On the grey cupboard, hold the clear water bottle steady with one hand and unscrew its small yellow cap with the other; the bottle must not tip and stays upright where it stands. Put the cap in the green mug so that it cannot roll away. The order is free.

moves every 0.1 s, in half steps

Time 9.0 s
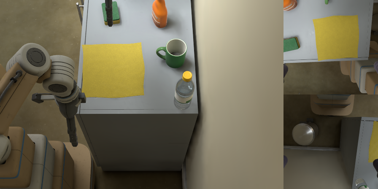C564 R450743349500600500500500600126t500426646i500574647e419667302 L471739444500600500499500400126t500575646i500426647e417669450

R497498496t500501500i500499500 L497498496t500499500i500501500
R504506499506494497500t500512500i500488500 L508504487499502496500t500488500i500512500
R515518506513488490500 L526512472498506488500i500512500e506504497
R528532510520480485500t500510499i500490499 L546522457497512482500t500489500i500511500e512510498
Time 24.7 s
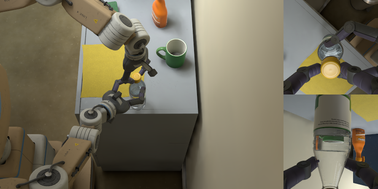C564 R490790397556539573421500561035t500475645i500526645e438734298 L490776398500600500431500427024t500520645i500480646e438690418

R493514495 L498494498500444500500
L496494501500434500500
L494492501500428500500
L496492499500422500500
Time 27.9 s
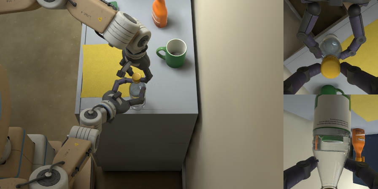C564 R490790397556539573421500561035t500474645i500525645e438734298 L491775398500600500411500545024t500520645i500480646e439695417

L496490499500442500500
L496490499500480500500
hold
hold
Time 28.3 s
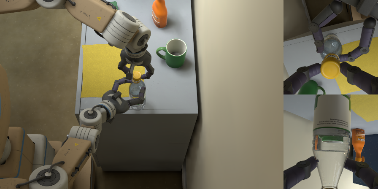C564 R490790397556539573421500561035t500474645i500525645e438734298 L491773398500600500402500520024t500520645i500480646e439694417

hold
L496498501
Rt500523491i500467486 L496494501
R495510495t500508498i500488497 L496478501
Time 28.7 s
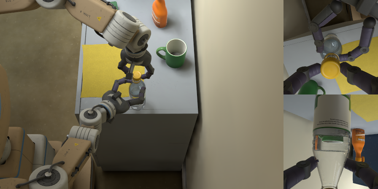C564 R490790397556539573421500561035t500474645i500525645e438734298 L491773398500600500402500520024t500520645i500480646e439694417

R495508495t500499500i500501500 L497466505500504498500
R495504495t500497500i500502500 L499478524501516490500
R493500495t500496500i500504500 L505494548500530484500
R488496490t500487500i500512501 L507510564499540480500
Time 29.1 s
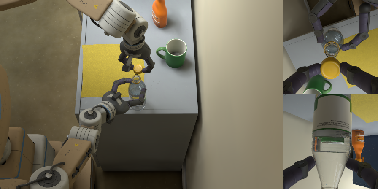C564 R489790397556540572421500561044t500469646i500530645e438733297 L492769404506600499405506532024t500520645i500480646e437690426

R483496480t500486500i500514501 L510518571499544476500e479494604
R478494473t500490500i500510501 L511522573500546474500
R473494467t500498500i500503500 L512524571504546473500
R465494453 L519528574510546472500e479532578
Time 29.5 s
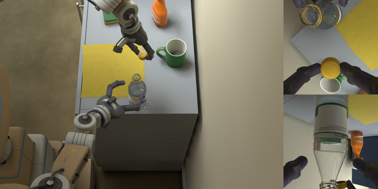C564 R485790392556541572421500561068t500457646i500542647e440732291 L496774420524597495425522562024t500520645i500480646e432690448

R460494445 L527532573516542471500
R463496451 L542534565522540473500e495542537
R473496464 L554536555527540476500e508546513
R485498480 L565536545529538480500e518556495
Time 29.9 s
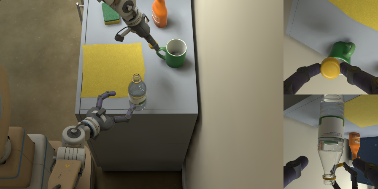C564 R477789382556541572421500561067t500458646i500541646e441730281 L505782435542591499453523586024t500520645i500480646e430698458

L570536540531538479500e524554482
L567530533530532482500e521548477
L560522526528528482500e521546475
L545516518522520487500e518538473
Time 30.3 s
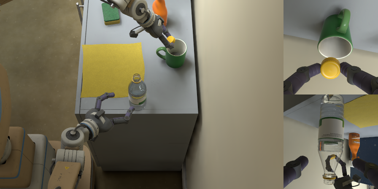C564 R477790381556541572421500561067t500458646i500541646e441730281 L521789443554584506479507598024t500520645i500480646e434709455

L532510510517514490500e515532478
L516504502
hold
L497498496
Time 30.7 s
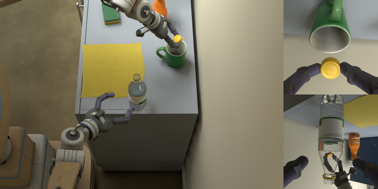C564 R477790381556541572421500561067t500458646i500541646e441730281 L526791445558581508485500599024t500520645i500480646e435712453

L496496499502500498500
hold
L497496496500500500500
L497496496
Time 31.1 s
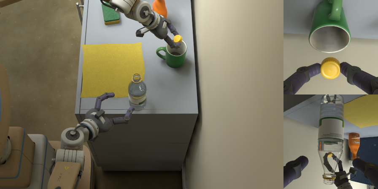C564 R477790381556541572421500561067t500458646i500541646e441730281 L526791445558581509485500599024t500520645i500480646e435712453

hold
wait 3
L495498497
hold
hold
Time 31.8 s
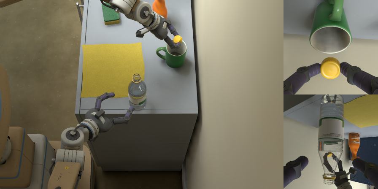C564 R477790381556541572421500561067t500458646i500541646e441730281 L526791445558581509485500599024t500520645i500480646e435712453

hold
L494514499
L492532499
L492534501
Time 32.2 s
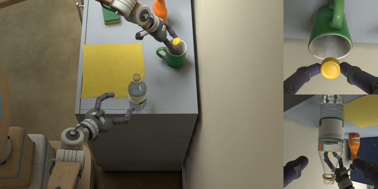C564 R477790381556541572421500561067t500458646i500541646e441730281 L525796445558581508486500599024t500520645i500480646e435715453

L494526499
L496522499
L495520497t500477490i500535482
L495512497t500492497i500513496
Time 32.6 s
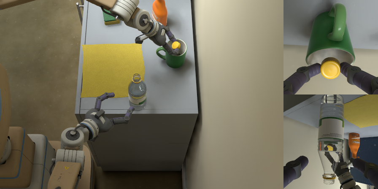C564 R477790381556541572421500561067t500458646i500541646e441730281 L525802445558581509485500599025t500520645i500479646e436719452

Lt500501500i500499500
Lt500503500i500497500
L496496499t500504500i500496500
hold
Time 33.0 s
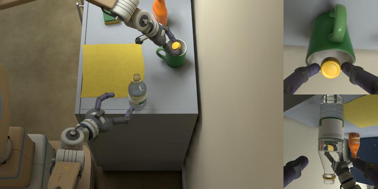C564 R477790381556541572421500561067t500458646i500541646e441730281 L525802445558581509485500599033t500524645i500476646e436719452

Li500498500
Lt500502500i500498500
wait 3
Lt500501501
hold
hold
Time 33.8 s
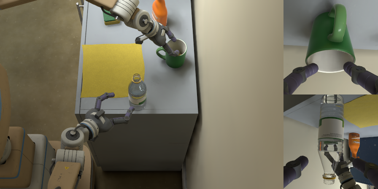C564 R477790381556541572421500561067t500458646i500541646e441730281 L525802445558581509485500599038t500528646i500473647e436719452

L495470497
L491444491500502500500t500504500i500496500
L469434470498504500500
L450432449498506500500
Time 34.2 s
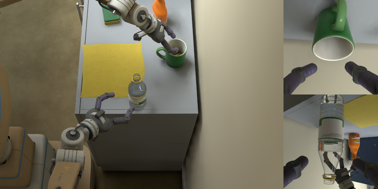C564 R477790381556541572421500561067t500458646i500541646e441730281 L522793442559581507487501599044t500531646i500471647e434713456

L439436440500508500500e486452518
L434438435500510500500e484450514
L432440435498510502500
L433440439498510502500
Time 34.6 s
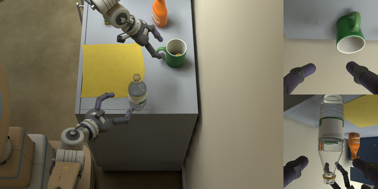C564 R477789381556540572421500561067t500458646i500541646e441730281 L509780429559580502494502600046t500532646i500469647e429702461

L433442439498512500500
L430444435496514503500
L427450430498516502500
L427462426500516502500e498464484
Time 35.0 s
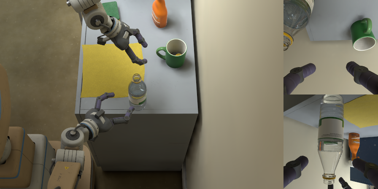C564 R477790381556541572421500561067t500458646i500541646e441730281 L494768415559580495504503600046t500532646i500469647e426694462

L431480429502516502500e506470473
L438492436504514501500e513478464
L452500450504510501500
L464504463504508501500
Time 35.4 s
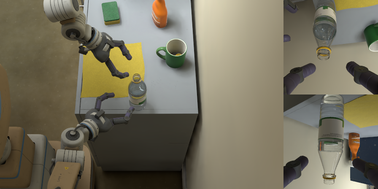C564 R477790381556541572421500561067t500458646i500541646e441730281 L482766402559581491514501599046t500532646i500469647e428689455

L481502481
hold
hold
hold
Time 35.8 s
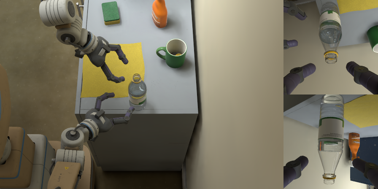C564 R477790381556541572421500561067t500458646i500541646e441730281 L479767400558581491516500599046t500532646i500469647e429688453

hold
hold
L497498496
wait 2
L498496498
hold
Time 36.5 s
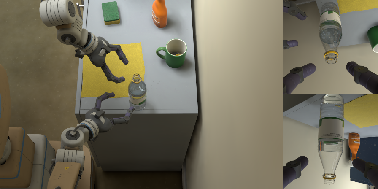C564 R477790381556541572421500561067t500458646i500541646e441730281 L480767399558581491516500599046t500532646i500469647e429688453

L500498498t500499500i500501500
L508512497t500495499i500506499
L518528495t500499500i500501500
L523536495t500499500
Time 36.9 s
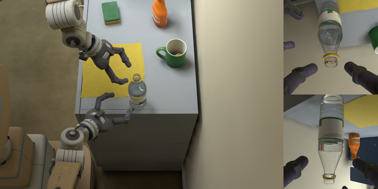C564 R477790381556541572421500561067t500458646i500541646e441730281 L483771399558581491516500599041t500529646i500472646e430691453

L523536495t500499500i500501500
L520530495t500499500i500501500
L516524496
L514520496
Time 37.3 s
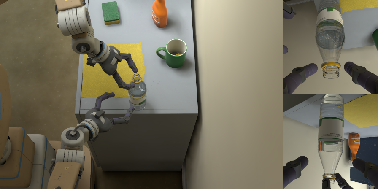C564 R477790381556541572421500561067t500458646i500541646e441730281 L488778398558581491516500599040t500529646i500472646e433697451

L512518496
L506508497
hold
hold
Lt500495500i500504500
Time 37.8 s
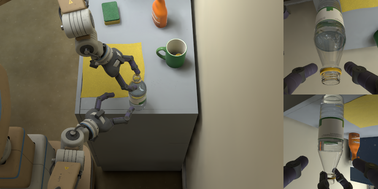C564 R477790381556541572421500561067t500458646i500541646e441730281 L489780398558581491516500599039t500528646i500472646e434699451

hold
Lt500495500i500504500
Lt500495500i500504500
Lt500495500i500504500
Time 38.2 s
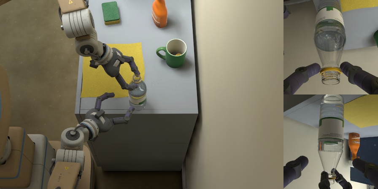C564 R477790381556541572421500561067t500458646i500541646e441730281 L489780398558581491516500599027t500521646i500477646e434699451

Lt500495500i500504500
Lt500499500i500504500
Lt500496499i500505499
Lt500487495i500518493
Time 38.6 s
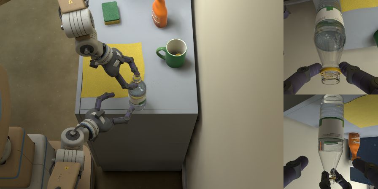C564 R477790381556541572421500561067t500458646i500541646e441730281 L489780398558581491516500599023t500519646i500480647e434699451

Lt500478490i500529486
Lt500476489i500533484
Li500533484
hold
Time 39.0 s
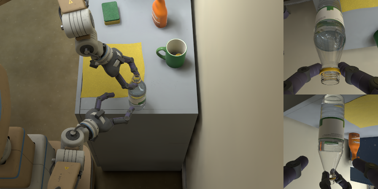C564 R477790381556541572421500561067t500458646i500541646e441730281 L489780398558581491516500599020t500517645i500481646e434699451

hold
L500486498
L504476497
L520474495
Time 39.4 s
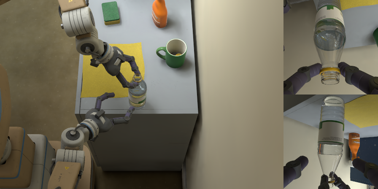C564 R477790381556541572421500561067t500458646i500541646e441730281 L490778398558581491516500599020t500517645i500481646e434698451

L535476493e504492485
L548474493e505490481
L554470496
L568474496
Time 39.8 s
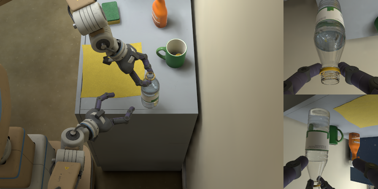C564 R477790381556541572421500561067t500458646i500541646e441730281 L502773397558581491516500599020t500517645i500481646e435696448

L583484498
L585492500
L577498501
L565504503
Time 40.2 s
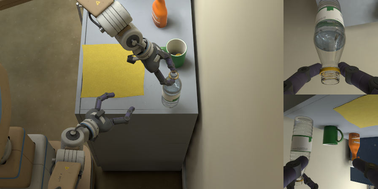C564 R477790381556541572421500561067t500458646i500541646e441730281 L521773398557582491516500599020t500517645i500481646e439700438

L551510503
L539514504
L525516503
L512514500
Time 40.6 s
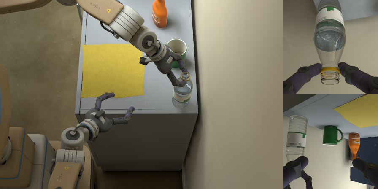C564 R477790381556541572421500561067t500458646i500541646e441730281 L529778399558581491516500599020t500517645i500481646e441706431

L504510501500500498500
L498510500
L498510498t500483493i500526489
Lt500494498i500509497
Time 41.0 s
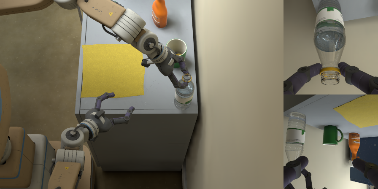C564 R477790381556541572421500561067t500458646i500541646e441730281 L531780399558581491516500599021t500518646i500481646e442708430

L494498499t500501500i500499500
Lt500503500i500497500
Lt500505500i500495500
Lt500513500i500488500
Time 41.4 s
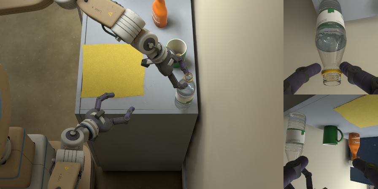C564 R477790381556541572421500561067t500458646i500541646e441730281 L530781399558581491516500599030t500523646i500477646e442708430

Li500491500
Lt500507500
hold
hold
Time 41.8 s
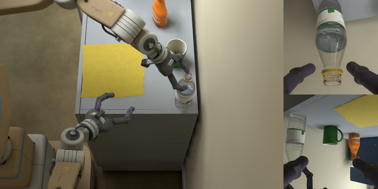C564 R477790381556541572421500561067t500458646i500541646e441730281 L530781399558581491516500599047t500532646i500469646e442708430

hold
hold
hold
hold
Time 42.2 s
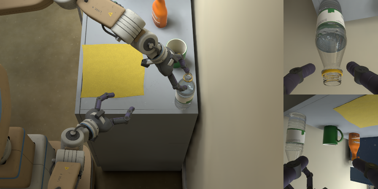C564 R477790381556541572421500561067t500458646i500541646e441730281 L530781399558581491516500599047t500532646i500469646e442708430

L494496501
hold
hold
hold
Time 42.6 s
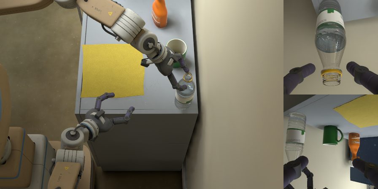C564 R477790381556541572421500561067t500458646i500541646e441730281 L530780399558581491516500599047t500532646i500469646e442708430

L484480500
L472464502e493470519
L462452505e488456526
L456444504e486460530
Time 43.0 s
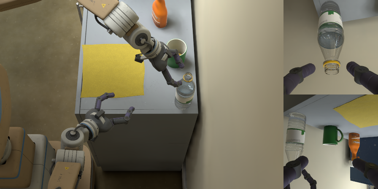C564 R477790381556540572421500561067t500458646i500541646e441730281 L524773400558581491516500599047t500532646i500469646e440702435

L448438503e481458535
L442436502
L444440502
L452446501
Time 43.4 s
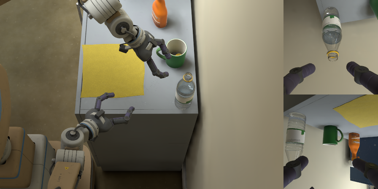C564 R477790381556540572421500561067t500458646i500541646e441730281 L513760401559580491516500599047t500532646i500469646e434692444

L464460499
L474470500
L484484498
hold
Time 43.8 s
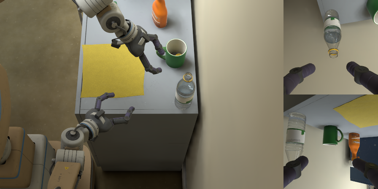C564 R477790381556541572421500561067t500458646i500541646e441730281 L508755401558581491516500599047t500532646i500469646e432688447

L498496498
hold
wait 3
L497498496
hold
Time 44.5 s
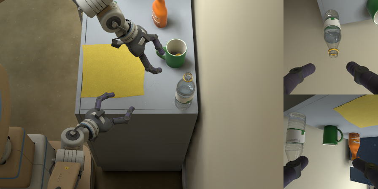C564 R477790381556541572421500561067t500458646i500541646e441730281 L509755401558581491516500599047t500532646i500469646e432688447

hold
hold
hold
hold
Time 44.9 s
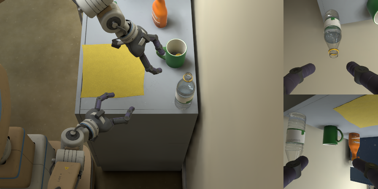C564 R477790381556541572421500561067t500458646i500541646e441730281 L509755401558581491516500599047t500532646i500469646e432688447

hold
hold
hold
hold
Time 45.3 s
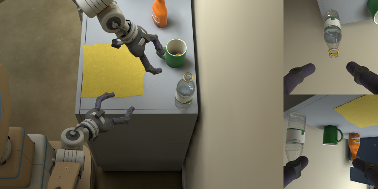C564 R477790381556541572421500561067t500458646i500541646e441730281 L509755401558581491516500599047t500532646i500469646e432688447

done
